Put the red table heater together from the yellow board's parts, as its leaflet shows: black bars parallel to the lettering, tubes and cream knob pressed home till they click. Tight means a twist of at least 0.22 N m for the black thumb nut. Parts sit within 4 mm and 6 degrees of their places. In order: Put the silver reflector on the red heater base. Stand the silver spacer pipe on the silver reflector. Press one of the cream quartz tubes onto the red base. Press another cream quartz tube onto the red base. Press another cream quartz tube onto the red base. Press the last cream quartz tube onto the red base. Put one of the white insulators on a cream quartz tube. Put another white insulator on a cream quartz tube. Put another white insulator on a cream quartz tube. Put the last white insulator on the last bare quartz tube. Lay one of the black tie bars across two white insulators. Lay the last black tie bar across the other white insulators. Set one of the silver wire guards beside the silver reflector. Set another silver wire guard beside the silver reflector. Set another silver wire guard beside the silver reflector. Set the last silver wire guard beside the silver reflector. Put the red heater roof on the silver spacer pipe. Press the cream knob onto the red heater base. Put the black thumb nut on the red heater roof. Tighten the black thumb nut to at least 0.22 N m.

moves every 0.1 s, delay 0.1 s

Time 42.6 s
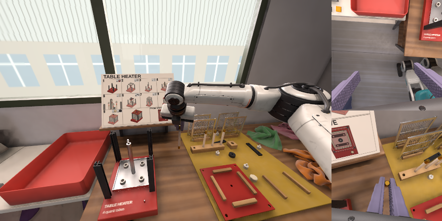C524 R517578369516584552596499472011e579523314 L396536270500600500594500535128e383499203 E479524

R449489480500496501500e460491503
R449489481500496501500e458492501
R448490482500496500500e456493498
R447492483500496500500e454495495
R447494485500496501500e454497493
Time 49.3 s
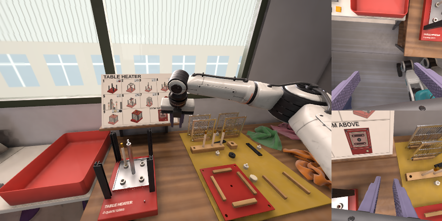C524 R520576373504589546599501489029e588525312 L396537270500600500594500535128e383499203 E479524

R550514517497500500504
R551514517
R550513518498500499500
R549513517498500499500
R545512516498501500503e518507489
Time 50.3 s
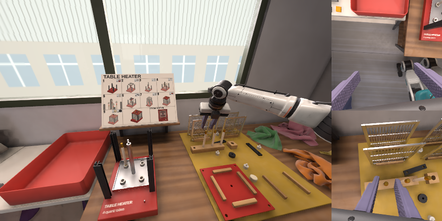C524 R561587387504591541599500489036e606534303 L396537270500600500594500535128e383499203 E479524

hold
hold
hold
R500508500500500500495
R500517501500500500492
R500522501
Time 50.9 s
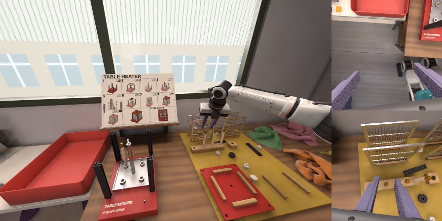C524 R561588387504591541599500489036e606534303 L396537270500600500594500535128e383499203 E479524

R500522501
R500519500
R500515500
R500508500
hold
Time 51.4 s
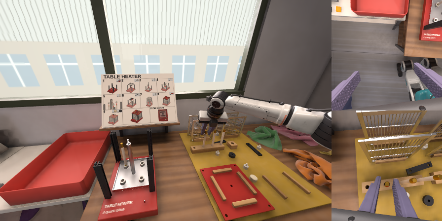C524 R561599388504591541599500489028e607538303 L396537270500600500594500535128e383499203 E479524

hold
R500499500500500500472
hold
hold
hold
hold
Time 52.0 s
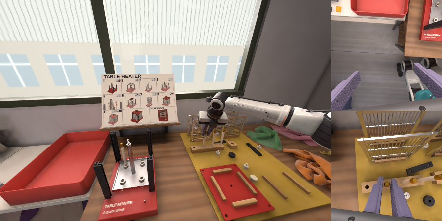C524 R561599388504591541599500489011e607538303 L396537270500600500594500535128e383499203 E479524

hold
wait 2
R500492500
R500483500
R499474500
R497469498500499499500e497486500
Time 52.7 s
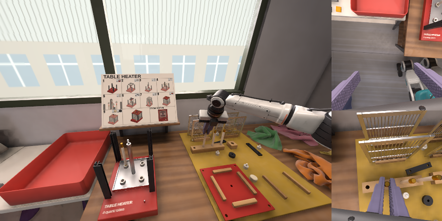C524 R561596388504591541599500489011e607537303 L396537270500600500594500535128e383499203 E479524

R483473490500497500500
R468481480500494500500
R459489475500493500500
R457492473499493500500
R455493474499492500500
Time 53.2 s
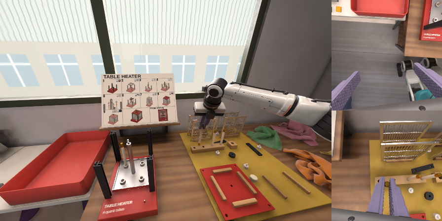C524 R549584380502591541600500496011e604532304 L396536270500600500594500535128e383499203 E479524

R454492475500492500500e485490508
R453492476500492500500
R452492478499491500500
R451493480499491500500
R451493481500492501500
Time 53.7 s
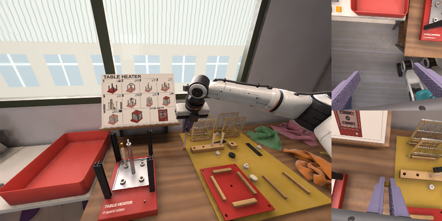C524 R523580367496591541599499512011e594528310 L396537270500600500594500535128e383499203 E479524

R451492483500492501500e468489510
R450492484500492501500e465489509
R449492485500492500500e463491508
R450494486500492500500e463492506
R450497488500492501500
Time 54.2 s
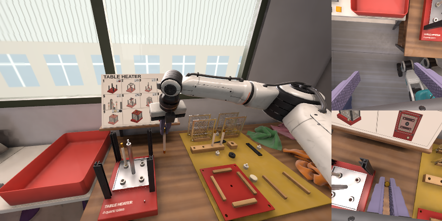C524 R496576358490591539596499527011e576523315 L396537270500600500594500535128e383499203 E479524

R451502489500492501500
R457510491500493500500
R466516494501495500500
R481518497501497501500
R494516500
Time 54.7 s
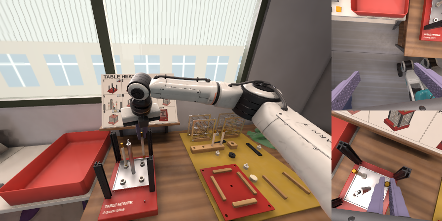C524 R472579352485592537592499539011e556523317 L396537270500600500594500535128e383499203 E479524

R501510501
hold
hold
R500500499
hold
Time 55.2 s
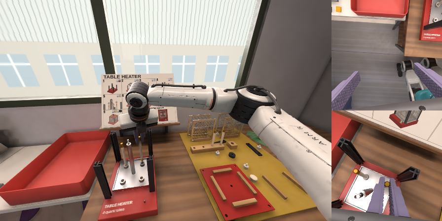C524 R471583352484591538592500540011e556526318 L396537270500600500594500535128e383499203 E479524

R500503500
R500507500
R500509499e500501500
R500509500
R500509500
R500511500
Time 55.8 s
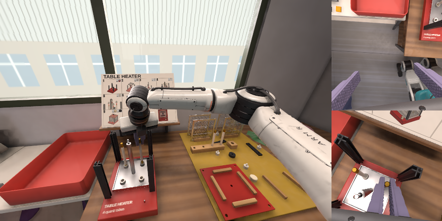C524 R471586352484591538592500540011e556526318 L396536270500600500594500535128e383499203 E479524

R500512499
R500510499
R500511500
R500514500
hold
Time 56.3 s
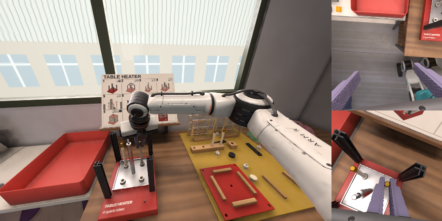C524 R470590352484591539592500539011e556529319 L396536270500600500594500535128e383499203 E479524

hold
R500509499
R500505499
R500501499
R500497498
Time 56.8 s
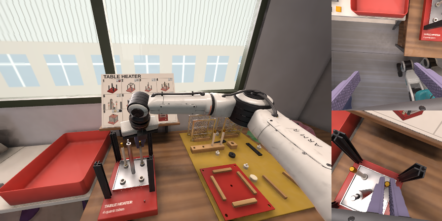C524 R470590352484591539592500539011e556529319 L396536270500600500594500535128e383499203 E479524

hold
R500496499
hold
hold
R500498498499500500512
R500500498
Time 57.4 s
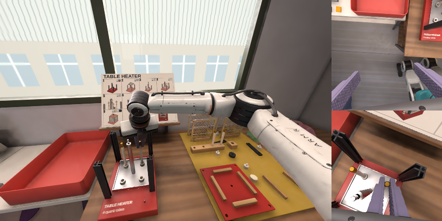C524 R471590352484591538592500540011e556529318 L396536270500600500594500535128e383499202 E479524

hold
hold
hold
hold
hold
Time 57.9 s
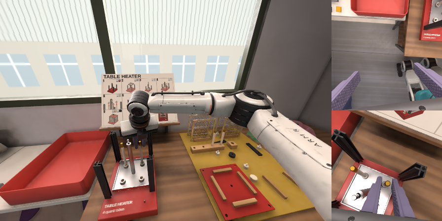C524 R471590352484591537592500540023e556529319 L396536270500600500594500535128e383499203 E479524

hold
R500499501
R500494501
R500477500e499486497
R501461500e500479495
R508459502501501500500e505481495
R518468506500502500500e512486496
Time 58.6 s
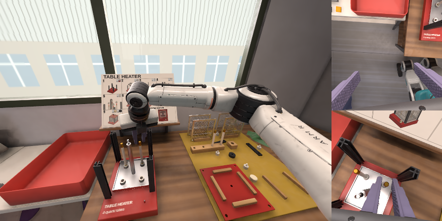C524 R471581352484591537592500540023e556524317 L396537270500600500594500535128e383499203 E479524

R531482512500504500500
R543494517500506500500
R548502518500507500500
R550505518500507499503
R550507518500507499500e536506494
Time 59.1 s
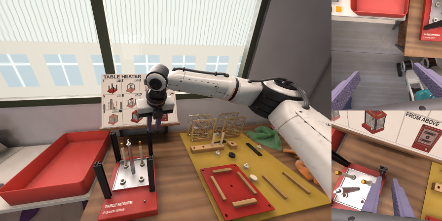C524 R489572359487591539595500532023e570522316 L396537270500600500594500535128e383499203 E479524

R550508518499508500504e535506492
R550508518499508500500e533507491
R550510518500507499500e532509490
R550509519500507499500e530509489
R550509518500507500504e527509489
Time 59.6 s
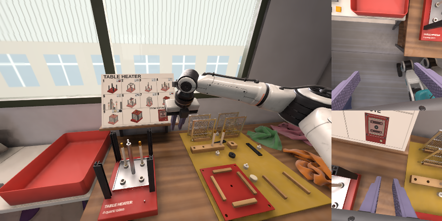C524 R516576368492591540598500519027e589526311 L396537270500600500594500535128e383499203 E479524

R550509518500507500500
R550509518500507499500
R550509519500508499500
R550509518500508500503
R549509518500507500500e517505488
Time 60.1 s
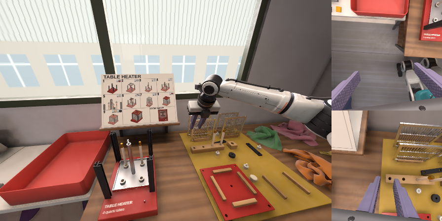C524 R544582379498591540600500505031e603532305 L396537270500600500594500535128e383499203 E479524

R549508518500507499500
R547507517501507499500
R544508515501506500500
R533506512500505500500
R520504507
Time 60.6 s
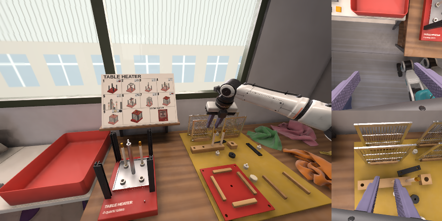C524 R570586388503591541600500492034e611535300 L396537270500600500594500535128e383499203 E479524

R508501504
R503500501
hold
hold
R500500500500501500500
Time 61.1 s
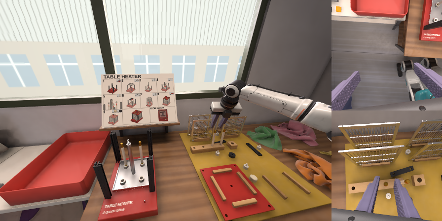C524 R575587390504592540600500490034e611536299 L396537270500600500594500535128e383499203 E479524

hold
R499504500500500500497
R499512500
R500519501500500500494
R500523501
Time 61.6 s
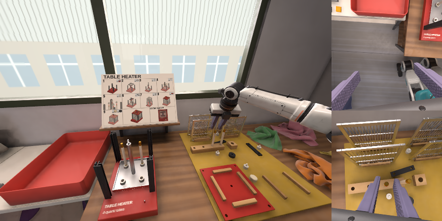C524 R575591390504592540599500489028e611537299 L396537270500600500594500535128e383499203 E479524

R500522500
R501517500
R500511500
hold
hold
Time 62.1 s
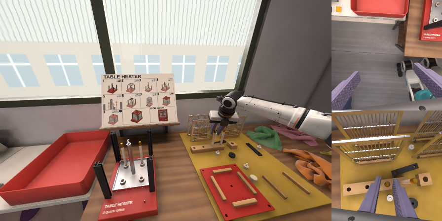C524 R575600390505592540599500489028e612540299 L396537270500600500594500535128e383499203 E479524

hold
R500500500501500500472
hold
hold
hold
hold
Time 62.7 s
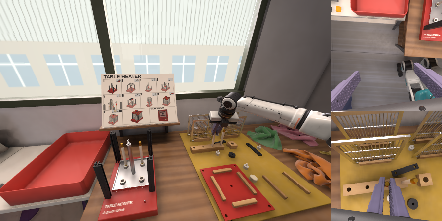C524 R575600390504591541599500489011e612540299 L396537270500600500594500535128e383499203 E479524

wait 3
R500492500e500494499
R500483500
R499472500
R497468497
R485473487500497500500
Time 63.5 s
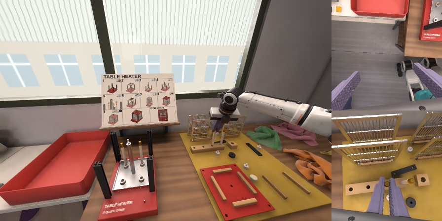C524 R575593390504591541599500489011e612537299 L396537270500600500594500535128e383499203 E479524

R471483475499494500500
R464490468499492500500
R461492466500492500500e502495497
R460493465500492500500e500494499
R459493465499491500500e497494502
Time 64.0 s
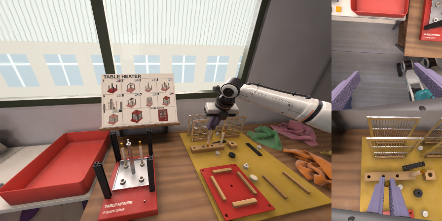C524 R560583377501591541600500500011e613535297 L396537270500600500594500535128e383499203 E479524

R458494468499491500500
R456494470499491501500
R455493470499491501500
R455493471499491500500
R454493473499491500500e478487514
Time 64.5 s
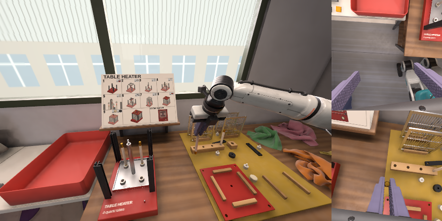C524 R537579359494591541599500516011e608531301 L396537270500600500594500535128e383499203 E479524

R453493474500491500500e475486514
R453493476500491500500e471487515
R452493478500491500500e469488515
R451492479499491501500e466488514
R450492480500491501500e464489512
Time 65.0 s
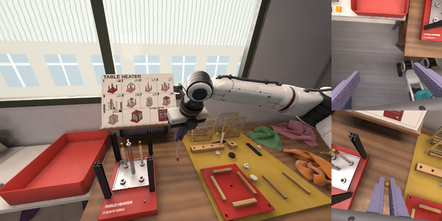C524 R511575346488591539595499532011e593524309 L396537270500600500594500535128e383499203 E479524

R450493482500491501500e461488510
R450493483500491500500
R449492485500491501500
R448493487500491501500
R448493488500492501500
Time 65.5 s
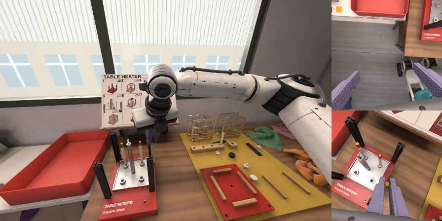C524 R484571336481592536588499548011e571518315 L396537270500600500594500535128e383499203 E479524

R449495488500492501500
R451502490501492501500e459497497
R456512492501493500500
R471522496500495501500
R487529499500497501500
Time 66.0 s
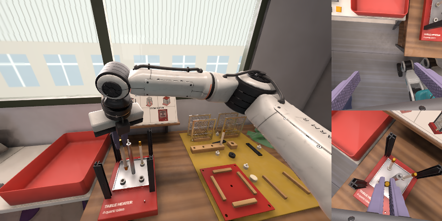C524 R457572330477592533580499560011e547517314 L396537270500600500594500535128e383499203 E479524

R496526500
R499519500
R500510500
R501503500
hold
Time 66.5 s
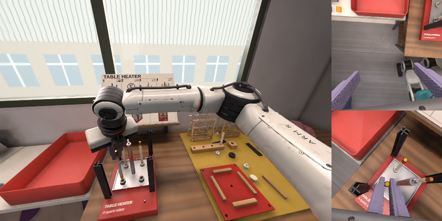C524 R453583330475591532578500562011e545523316 L396537270500600500594500535128e383499203 E479524

hold
R500504500
R501507499
R501509499
R501508499
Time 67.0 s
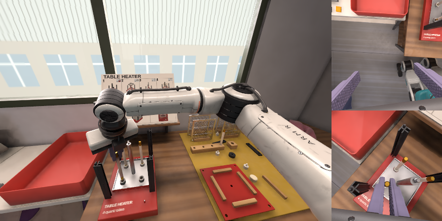C524 R453585329475591532578500562011e545524316 L396537270500600500594500535128e383499203 E479524

R501510499500500501500
R501512499
R501512500
R500510500e499501500
R500511500
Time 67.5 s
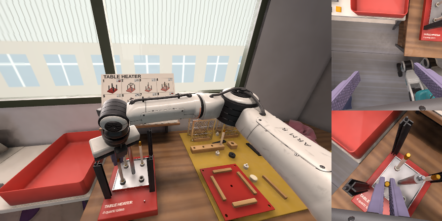C524 R454590329474591532578501562011e546527317 L396537270500600500594500535128e383499203 E479524

R500514500
R501514499
R501513499
R501509499
R501505499
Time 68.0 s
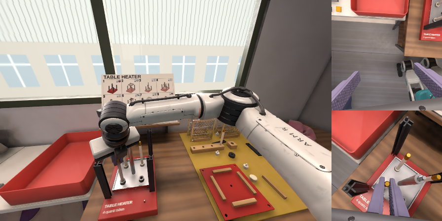C524 R453590330473590533578500562011e546526317 L396537270500600500594500535128e383499203 E479524

R501501499
R501498499
R501497499
hold
hold
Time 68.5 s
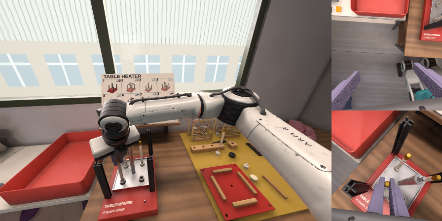C524 R454590329474591532578500562011e546526317 L396537270500600500594500535128e383499203 E479524

R501498499500500500512
R501500499
hold
hold
hold
hold
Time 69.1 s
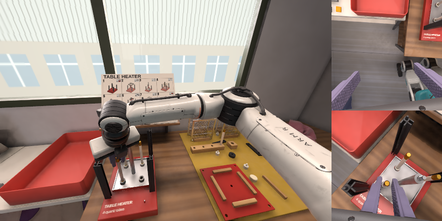C524 R454590329474591532578500562023e546526317 L396537270500600500594500535128e383499203 E479524

hold
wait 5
R500498500
R500493500
R500476500
R501459501
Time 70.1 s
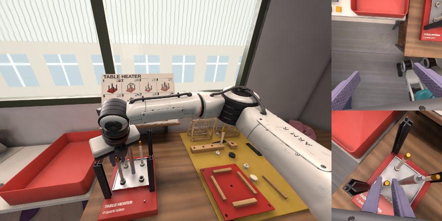C524 R454589329474591532578501562023e546526317 L396537270500600500594500535128e383499203 E479524

R507452503500502500500e505476493
R515456507500504500500e511477494
R529472514500507500500e522487498
R542490521500509499500e533497502
R549501524499510499500e539503502
